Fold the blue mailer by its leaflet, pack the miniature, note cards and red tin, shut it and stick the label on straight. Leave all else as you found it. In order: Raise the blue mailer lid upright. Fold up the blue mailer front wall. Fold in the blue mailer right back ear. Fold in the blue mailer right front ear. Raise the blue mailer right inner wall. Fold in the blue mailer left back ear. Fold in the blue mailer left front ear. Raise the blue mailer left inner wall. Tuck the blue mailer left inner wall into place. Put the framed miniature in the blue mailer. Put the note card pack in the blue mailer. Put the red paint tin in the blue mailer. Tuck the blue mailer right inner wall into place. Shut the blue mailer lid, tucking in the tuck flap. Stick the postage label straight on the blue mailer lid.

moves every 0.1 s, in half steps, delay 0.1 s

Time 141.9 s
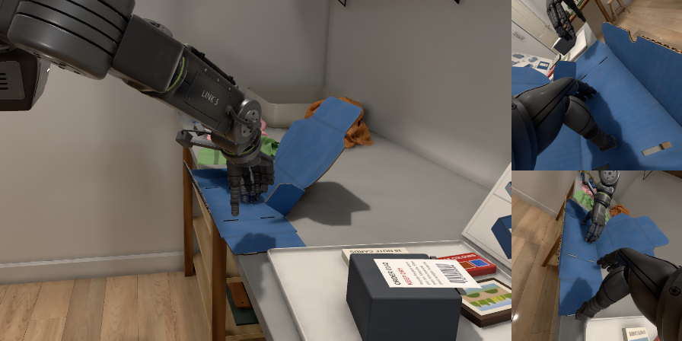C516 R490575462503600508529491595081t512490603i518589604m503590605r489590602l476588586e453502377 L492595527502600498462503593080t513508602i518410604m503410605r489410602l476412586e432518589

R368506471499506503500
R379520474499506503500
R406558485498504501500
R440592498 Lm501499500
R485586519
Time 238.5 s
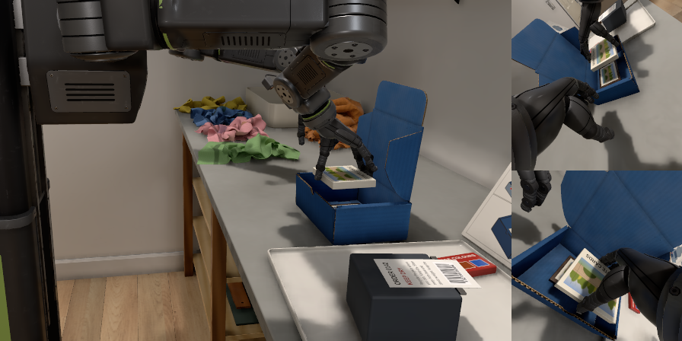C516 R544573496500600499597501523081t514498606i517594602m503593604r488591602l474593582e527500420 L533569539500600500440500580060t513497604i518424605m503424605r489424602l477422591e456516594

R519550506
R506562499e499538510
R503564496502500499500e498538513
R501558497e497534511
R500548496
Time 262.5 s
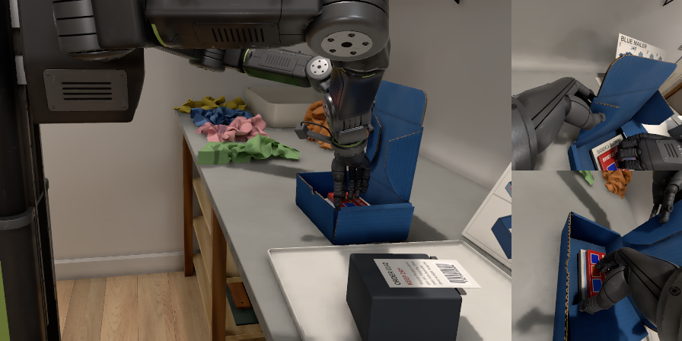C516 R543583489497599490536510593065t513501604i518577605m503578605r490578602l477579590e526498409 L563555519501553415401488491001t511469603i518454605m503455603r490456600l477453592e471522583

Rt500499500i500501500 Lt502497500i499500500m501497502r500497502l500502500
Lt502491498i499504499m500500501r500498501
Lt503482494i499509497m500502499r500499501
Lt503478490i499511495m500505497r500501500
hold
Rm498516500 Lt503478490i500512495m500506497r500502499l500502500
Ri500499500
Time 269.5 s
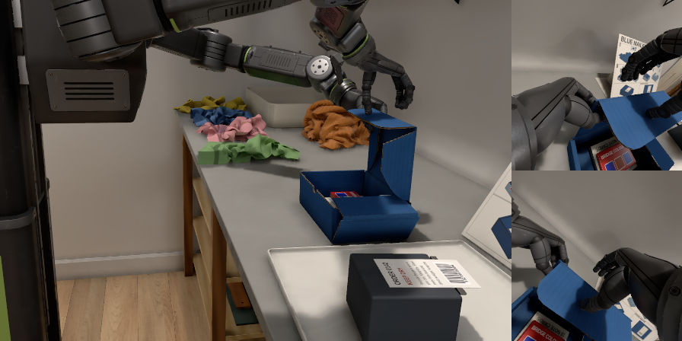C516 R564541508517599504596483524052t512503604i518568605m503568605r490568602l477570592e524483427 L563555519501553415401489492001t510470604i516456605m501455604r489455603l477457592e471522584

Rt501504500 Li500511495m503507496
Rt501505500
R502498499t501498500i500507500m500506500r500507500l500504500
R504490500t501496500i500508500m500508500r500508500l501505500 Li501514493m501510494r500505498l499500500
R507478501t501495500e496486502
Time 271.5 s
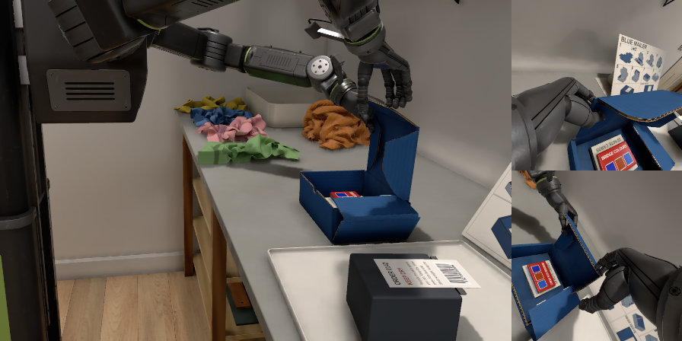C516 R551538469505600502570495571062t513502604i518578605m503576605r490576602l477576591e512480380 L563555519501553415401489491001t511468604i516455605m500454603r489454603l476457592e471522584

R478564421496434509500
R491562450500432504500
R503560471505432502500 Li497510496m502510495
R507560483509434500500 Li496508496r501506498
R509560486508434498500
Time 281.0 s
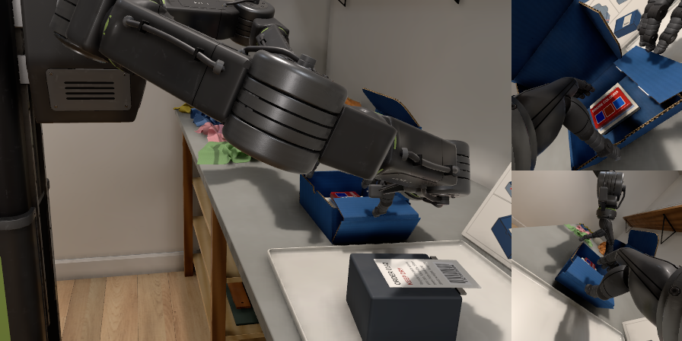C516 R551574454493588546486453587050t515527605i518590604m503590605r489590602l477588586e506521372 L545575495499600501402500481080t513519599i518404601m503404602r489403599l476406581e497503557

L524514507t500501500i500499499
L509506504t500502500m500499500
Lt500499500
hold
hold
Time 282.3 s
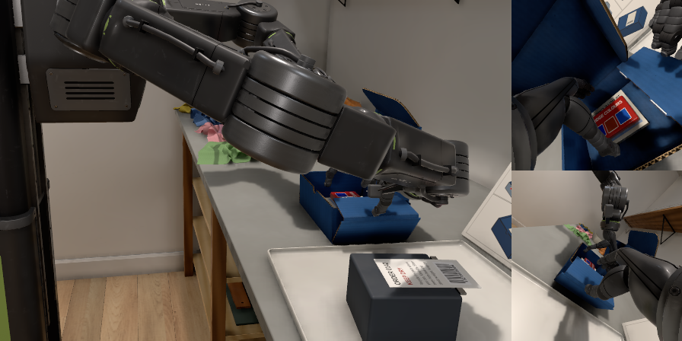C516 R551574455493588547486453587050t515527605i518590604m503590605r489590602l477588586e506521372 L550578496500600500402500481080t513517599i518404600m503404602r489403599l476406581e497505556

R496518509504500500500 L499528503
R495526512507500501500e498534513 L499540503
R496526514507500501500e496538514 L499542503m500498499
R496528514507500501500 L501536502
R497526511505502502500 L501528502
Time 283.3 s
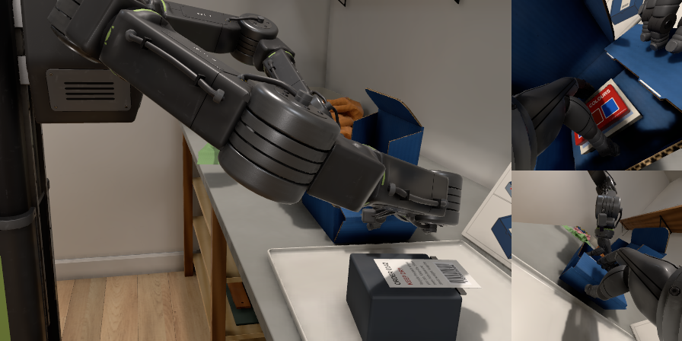C516 R550581458492585553487447584050t515527605i518590604m503590605r489590602l477588586e505529375 L551590497500600500402500481080t513517599i518404600m503404601r489403599l476406581e497513554

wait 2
L498500501
hold
Lt498501500i500504502m500503503r500506503l498500500
Lt499494503
Lt500487505i500504502m500504503r500506503l498500500
Lt501492503i500504502m500502501
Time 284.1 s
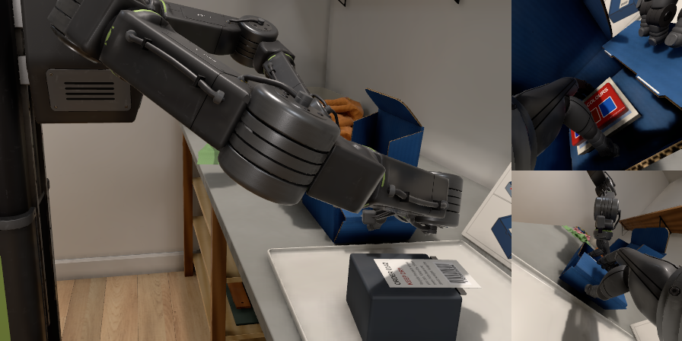C516 R551581458492585553487447584050t515527605i518590604m503590605r489590602l477588586e505529375 L551591497500600500402500481080t512515601i518408602m503406604r489408601l474406581e497514554

Lt502487504i500504502
Lt502482504i500504502
Lt501482504i500504502
Lt500481503i500504502
Lt500481502i501504501r501503500
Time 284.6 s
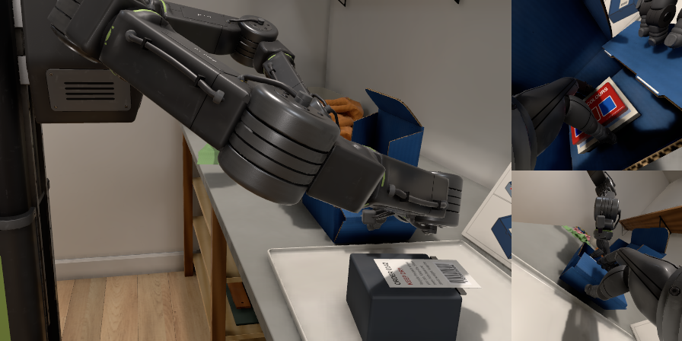C516 R550581458492585553487447584050t515527605i518590604m503590605r489590602l477588586e505529375 L551591497500600500402500481080t513504605i518407602m503407604r489408602l474406581e497514554

Lt500479502i501504502m500501501r501504501
Li501506502r501506501
Li500507503m501503502r501508502
Lr500510502
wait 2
L497500504
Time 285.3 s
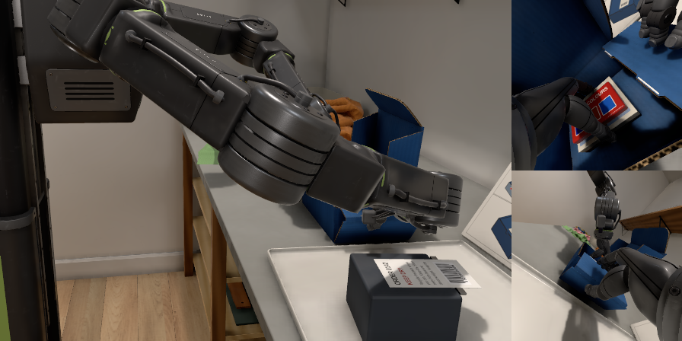C516 R550581458492585553487447584050t515527605i518590604m503590605r489590602l477588586e505529375 L551591497500600500402500481080t513502606i518406602m504407606r489409601l474406581e497514554

L497498506
L494498514e498492508
L493498524
L490498533
L488498533
L490502524
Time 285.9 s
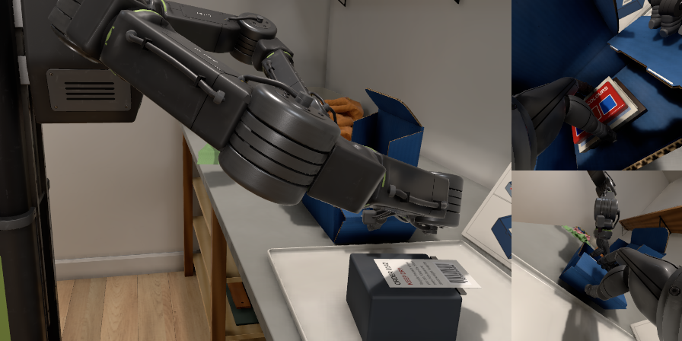C516 R551581458492585553487447584050t515527605i518590604m503590605r489590602l477588586e505529375 L550591501500600500402500481080t514502606i518406602m504407606r489409601l474406581e495512558

L495508512
L497512504
L498514501
L496514502
hold
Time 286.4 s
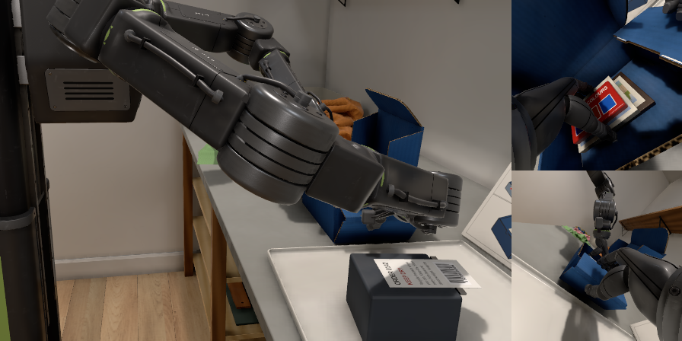C516 R550581458492585553487447584050t515527605i518590604m503590605r489590602l477588586e505529375 L549591503500600500402500481080t515502606i518405602m504407606r489409601l474406581e495513559

hold
R499502514497500499500e502510508 L497516504
R499502528495500498500e502516512 L497520504
R496496539490502499500
R495488541487502498500
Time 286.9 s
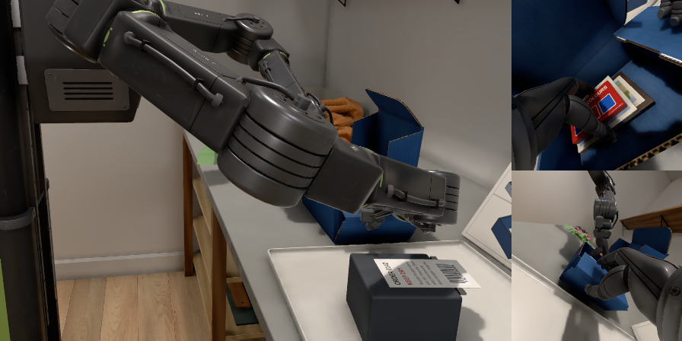C516 R550582461492586551487448585050t515527605i518590604m503590605r489590602l477588586e506531377 L549592503501600500402501481080t515502606i518405602m504407606r489409601l474406581e495513559

R492486541486500499500t500501500
R492488541487500498500t500503499
R493490538485500497500
R495496532480500497500t500502499
R496504522475498495500t500502499
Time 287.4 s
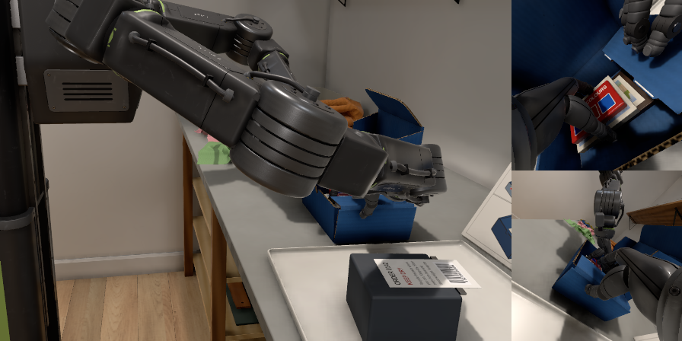C516 R549579469494591541486458590050t515528604i518590604m503590605r489590602l477588586e510527380 L549592503502600500402502481080t515502606i518404602m504407606r489409601l474406581e495513559

R499510514470498496500
R499514512468498495500t501504498
R499518510468498495500t501506498e529462528
R498520508468498495500t501508498
R496520505470496496500t501509498
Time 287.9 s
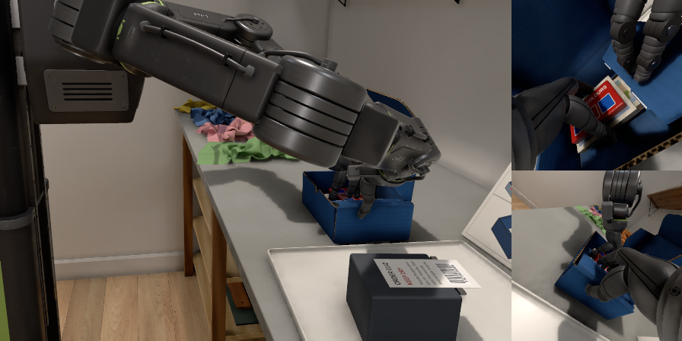C516 R548582471497598519484480597049t516528603i518590604m503590605r489590602l477588586e515520385 L549592503502600500402502481080t515502606i518404602m504407606r489409601l474406581e495513559

R496522505472496495500t501508499
R495522503475496495500t501506500m500499500
R497516504480498497500t500503501
R497508504t500500501m501498500
Rt499497501
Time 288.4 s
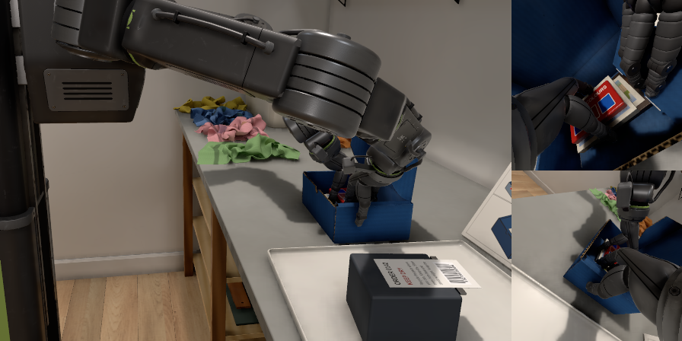C516 R548586470500600501482499598046t516531604i518590604m503590605r489590602l477588586e519516389 L549592503502600500402502481080t515502606i518404602m504407606r489409601l474406581e495513559

Rt499495500m501499500
Rt499492500m501500500
Rt499492500m500501500
hold
R501502502t501504500m498501500
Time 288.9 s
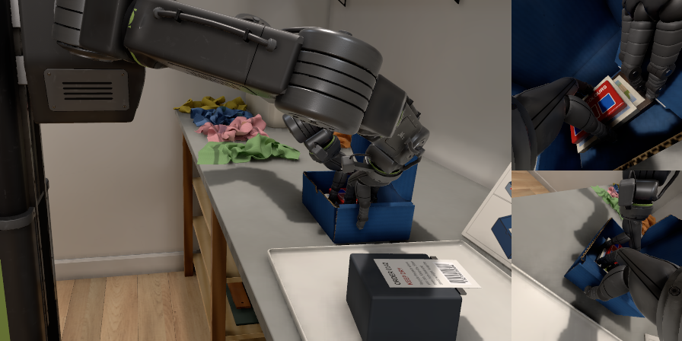C516 R548586470500600500482500598054t514522605i518590604m504589605r489590602l477588586e519516390 L549592503502600500402502481080t515502606i518404602m504407606r489409601l474406581e495513559

R501504502
Rt501505500m497501501
Rm498500501
Rt500501500m500499501
Rt500503499m502497500
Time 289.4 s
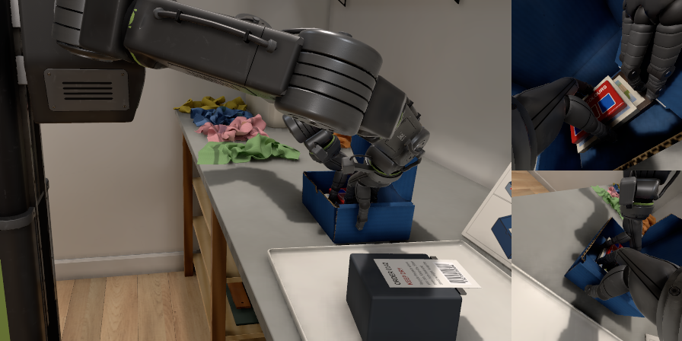C516 R548587470500600500482500598052t515526605i518590604m501591606r489590602l477588586e519517390 L549592503502600500402502481080t515502606i518404602m504407606r489409601l474406581e495513559

Rt500501499m504497500
Rt502516496i500501500m502492501r500495501
Rt502518495i500492502m500490501r499490502
Ri502490503r497490502
Rt501512496i503490502r496490502
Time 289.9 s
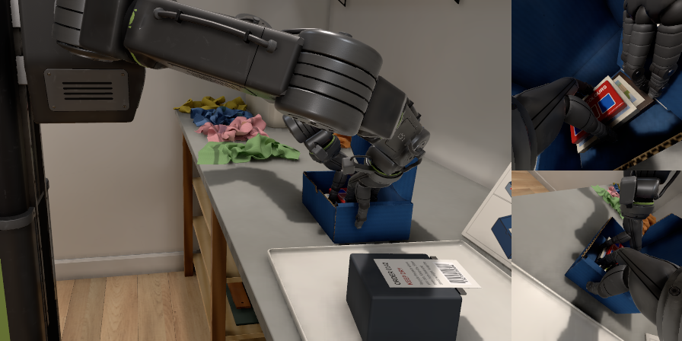C516 R548587470500600500482500598036t516534604i518582606m504582606r488582604l477588586e519517390 L549592503502600500402502481080t514502606i518405602m504407606r489409601l474406581e495513559

Ri503490502m499496500r498490501
Ri503490501r499490501
Ri503490501r500490500
Ri501490501r501490500
Ri499490500r501490499
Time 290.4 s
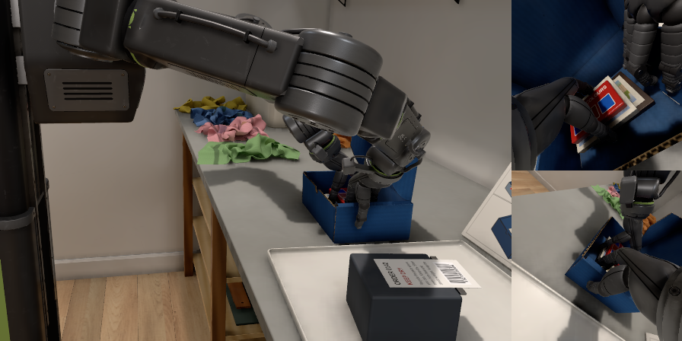C516 R548587470500600500482500598028t516534604i523570609m503579606r487568605l476588586e519517390 L549592503502600500402502481080t514502606i518405602m504407606r489409601l474406581e494513559

hold
hold
hold
Rt500508497i498494499m501501499r501492498
R499502507489500497500t497495501i496483497m501497499r502492498l501497502
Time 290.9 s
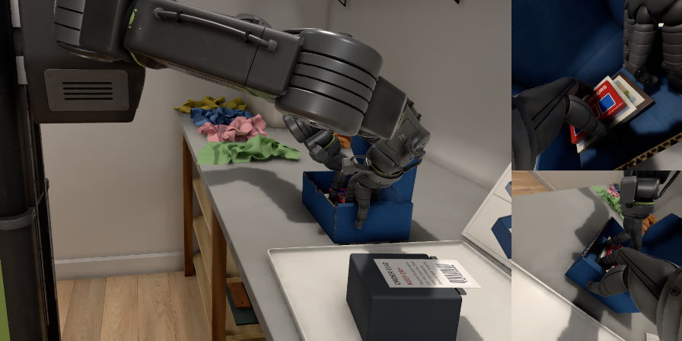C516 R548587470500600500482500598025t516534604i521563608m503579606r488562604l476588586e519517390 L549592503502600500402502481080t514502606i518405602m504407606r489409601l474406581e494513559

R499504510482500496500
R499504507492500498500i498489497m500495499l501497502
R501500502511500503500i499494498m500495500l500497502
R502500495526500506500m500495500l500496502
R503498494532500505500m500495500l500496502
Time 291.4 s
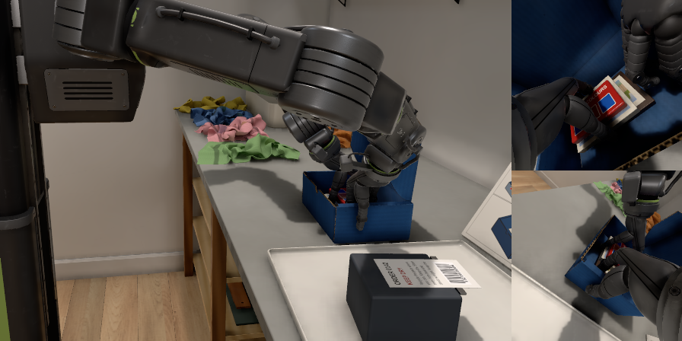C516 R548587471500600501481499598022t513527605i518551606m503572605r490555603l476583589e518517390 L549592503502600500402502481080t515502606i518404602m504407606r489409601l474406581e495513559

R502498495532500505500i500497499m500495500
R503498496528500505500m500495500l501496502
R501500497520500503500m500495500l501496502
R501500497513502502500m500495500l500496502
R500500500m500495500l500496501
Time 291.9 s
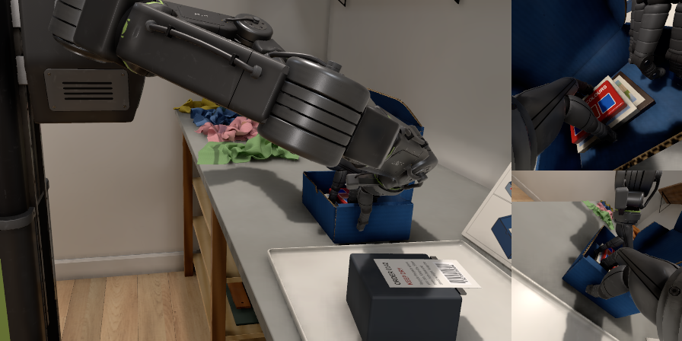C516 R548587470497598520482480596018t513528605i518552606m503565605r490555603l477576591e514524385 L549592503502600500402502481080t515502606i518404602m504407606r489409601l474406581e494513559

Rm500495500l500495500
Rm500495500l500495500
Rm500495500l500495500
Rm500495500l500495500
Rm500495500l500495500
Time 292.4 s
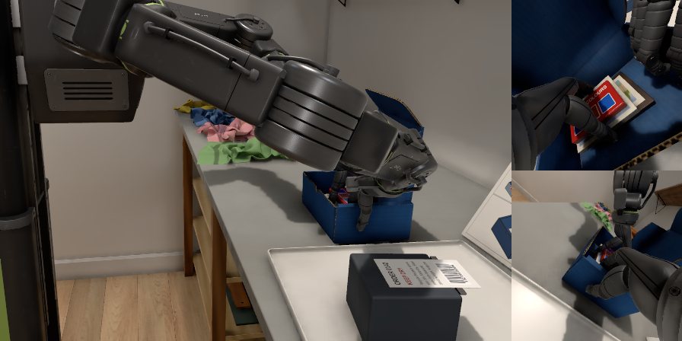C516 R548587470496598521483479596014t513528605i518552606m504557605r490555603l477568592e514525385 L549592503502600500402502481080t515502606i518404602m504407606r489409601l474406581e495513559

Rm500495500l500495500
Rm500495500l500495500
R500498500m500495500l500495500
Rt500507498i499494499m500499500r500498499l500493500
Rt501519493i499489496m500497498r500497499l500489500
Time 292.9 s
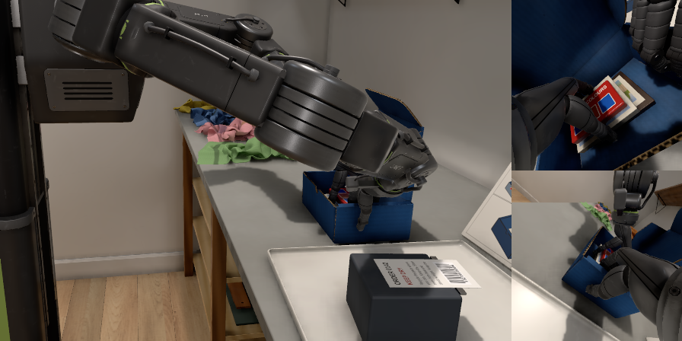C516 R548587470496598521483479596011t513528605i518551606m503552606r490554602l477560592e514524385 L549592503502600500402502481080t515502606i518404602m504407606r489409601l474406581e495513559

Rt503529486i499483493m500494496r500496499l500487500
Rt504531484i499482492m500493496r500496499
Rl501496499
R501500502504500500500t503523489i498487495m500496499l502496499
R500506500514500501500t502519491i498489495m500497499
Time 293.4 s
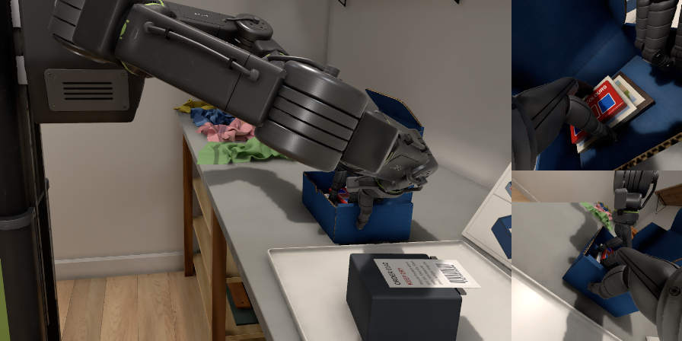C516 R548587470496598521482479596004t513532604i518548605m503550604r489551602l476551592e514525385 L549592503502600500402502481080t515502606i518404602m504407606r489409601l474406581e494513559

R501512497522500504500t502517493i499491496m500498499r500499500l501498499
R501518497528500505500t501514494i500492497m500498499e482538496
R501522497523500506500t501513496i500493498m500499500
R502524499t501511496r500499500l500498499
R500526500l501498500
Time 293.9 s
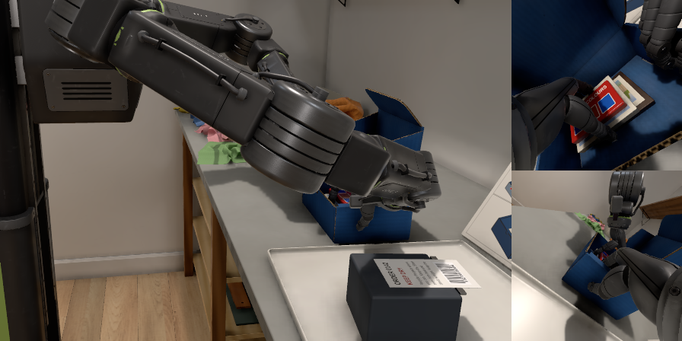C516 R548588470494593536482463591005t513532604i518550606m503551605r489551602l476555592e511530384 L549592503502600500402502481080t515502606i518404601m504407606r489409601l474406581e495513559

R501530502504502503500t501510497
R499534503i499492497l500498500
R499538503t501509497
R498540501t501509497i499493498m501499499
R500540500
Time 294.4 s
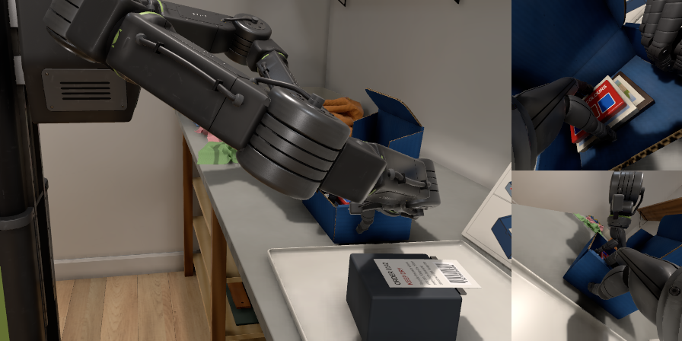C516 R548589470494592538482462591006t513532603i517551605m503551605r489552602l476557592e510532384 L549592503502600500402502481080t515501606i518404601m504407606r489408601l474406581e495514559

R500540500l500498500
Ri500492498 Lm498500499
R500536500 Li500506503m498498498
Rt501509498 Lm497498498
L501516502m498499498
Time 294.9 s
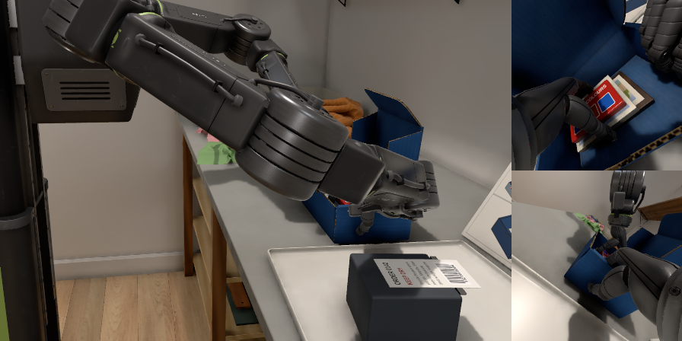C516 R548590470494593537482462591007t513532603i517552605m504551604r489552602l476558592e510532384 L549592503502600500402502481080t515501606i518403601m502405604r489408601l474406581e495514559

Lm500502500
L503512501m502503501
R500530500 L503506501
R499526498 L503500501
R499524498 L503494501
R497522499 L503492494499502503500
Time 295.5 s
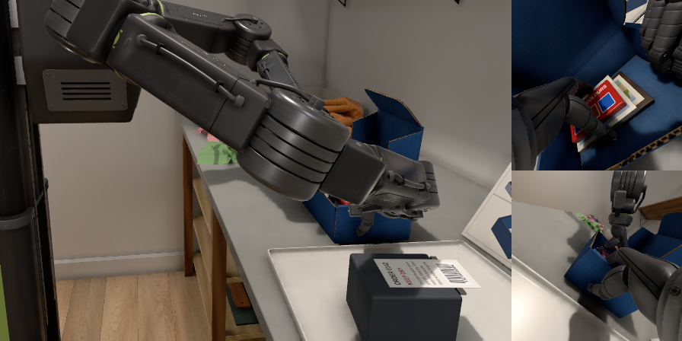C516 R548590470494593537482462591007t513532604i518551605m504551604r489551602l476558592e510532384 L549591503501600500402501481080t515501606i518403601m503406604r489408601l474406581e494513559

L503494480e509490486
L504498470
L506500465
L504502470
R498522501 L502506483
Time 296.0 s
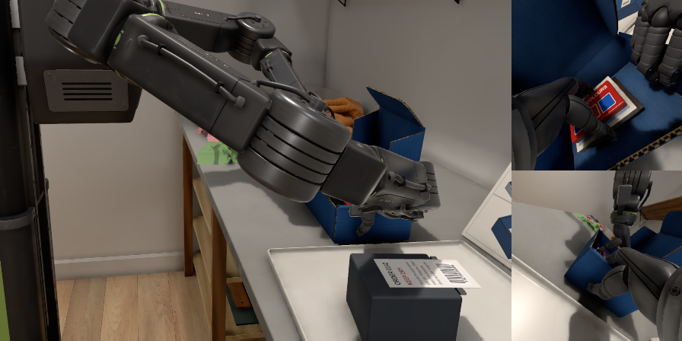C516 R548590470494592538482462591007t513532604i517550605m504551604r489551602l476557592e510532384 L550590498500600500402500482080t515501606i518404601m503406604r489408601l474406581e497513555

L501506493
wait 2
Lt499486501i500505502r501507502
Lt500495501i500501501m500501500r500502501
L501500502t500501500i500499500m500499500r500499500
L503498501t500501499i500499499m500498499r500499499l500498499
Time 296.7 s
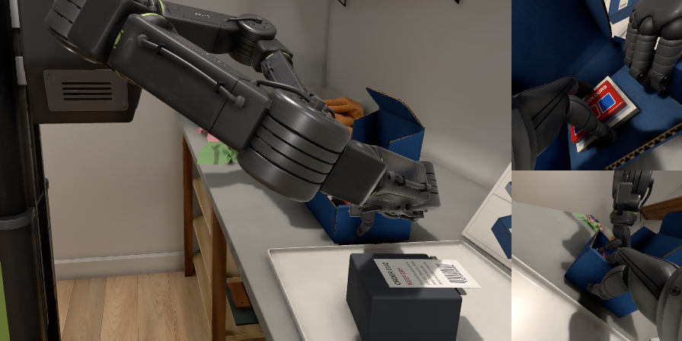C516 R548590470494593537482462591007t513532604i518551605m504551604r489551602l477557592e510532384 L550591497501600500402501482080t515502606i517403601m503406604r489407601l474406581e497513554

L504488500501500502500t500501499i500498499m500497499r500498499l500498498
L506476499t500503499i500497498m500497498r500498498l500497497
L504460500501500502500t500505498i500496498m500497498r500497498l500497497
L503452501t500503498i500498498r500499499l499497498
L500464500t499506497i500500499m500500499l500499499
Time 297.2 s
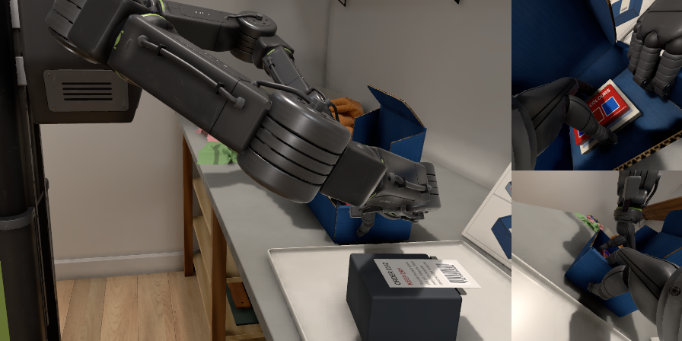C516 R549590470494592538482462591006t513532604i518550605m504551604r489551602l477557592e510532384 L551586496500600501402500481080t515506604i517400599m503402602r488404598l474404580e497510555

L500482500t498507497i500502500m500501500r501500500l501501501
Lt498508497i501502500m500502500l502503502
Lt499506498i501500499
Li501499499r500499500
Lt500502499
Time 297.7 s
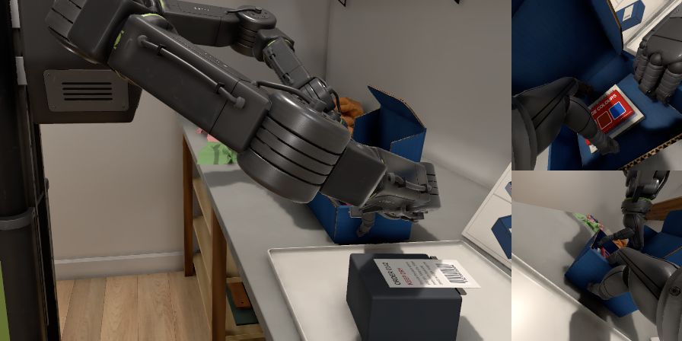C516 R549590470494592538482462591006t513532604i518550605m504551604r489551602l477557592e510532384 L551582496500600501402500482080t513516600i518407602m503404601r489403598l476406581e497509555

hold
L503502501t500501500i500497498e503494494
L503504501i500497498
Lt500501500i500497498
Li500497498
Li500497498
Li500497498
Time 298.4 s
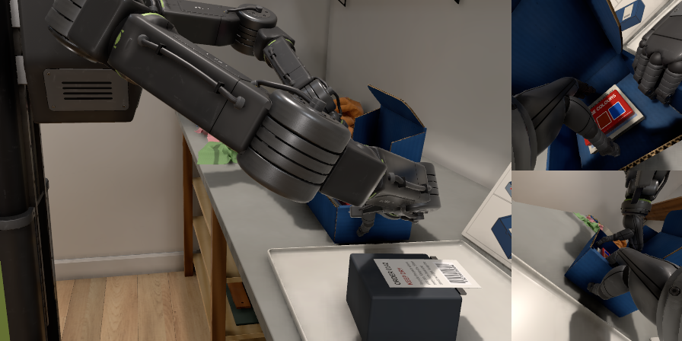C516 R549590470494592538482462591006t513532604i518550605m504551604r489551602l477557592e510532384 L551583496500600500402500482080t513517600i518407603m503404601r489403598l476406581e497508554

Li500497498
L490484503t500494503i500509503m500506503r500506503l501506504
L473452508t500489505i500514503m500511504r500511504l501509506
L449434528497500499500t500489504i500513501m500512503r500512503l501510506
Re497512506 L427438558496500500500t500490502i500507499m500511501r500510501l500507504e454456584
L425454593489504501500t500492501m500511500r500511500e425464613
L438466622484510504500t500496500m500505500r500506500e397470628
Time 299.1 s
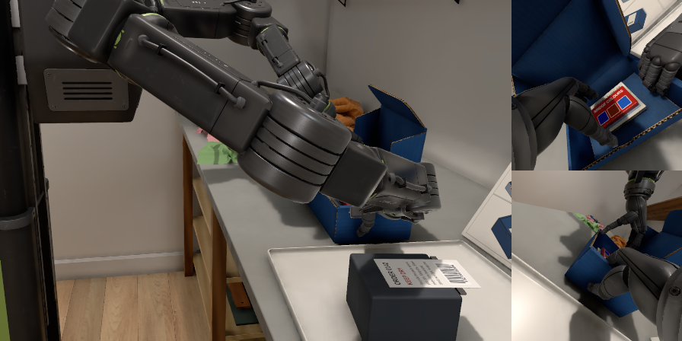C516 R549590470494592538482462591006t513532604i518550605m504551604r489551602l477557592e510532384 L541572502501600499402500482070t513504604i517424606m503418605r489417602l477417588e490500568

L453474641480512504500t500496500m500505500r500505500l500501501e368480635
L461476646477514503500m500501500l500502501e351482624
L481478646470516503500t500493501i500504500m500503500l500505502
L511480642459520504500t500498500i501500500m500501500l500499500
L542482637449522502500t500494500i500503500m500502500l500502501e409512542
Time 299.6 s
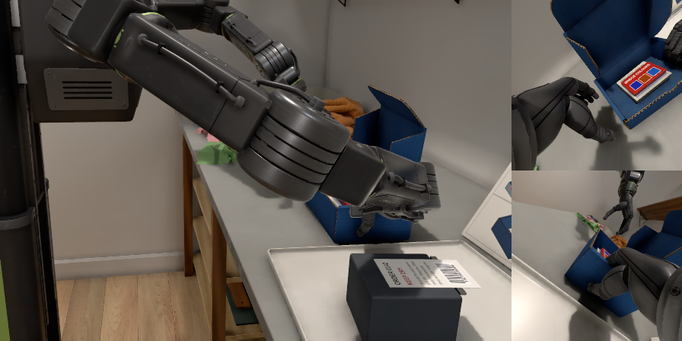C516 R549590470494592538483462591006t513532604i518550605m504551604r489551602l476557592e510532384 L532566532497598481400496493059t513497605i517426605m503424605r489423602l476421590e460497593

L563482625445518500500t500501499i500498500m501500500l501502501e450538525
L573486590444510496500e488560504
R496522500502500504500 L580496527439498501500e533566485
L584508475437488505500t500501500e563570469
L589516445435484510500e574572456
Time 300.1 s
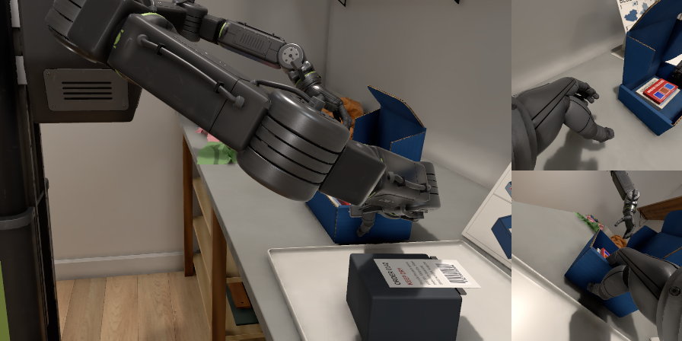C516 R549590470494592538483462591006t513532604i517550605m504551604r489551602l476557592e510532384 L547563550493581441400494504060t513497604i518424605m504424605r489424602l477423591e459508593

L583518435441484509500
L566518428454486507500
L546518425469490505500e537558459
L527518424e529538469
L514516433494498501500e520522478
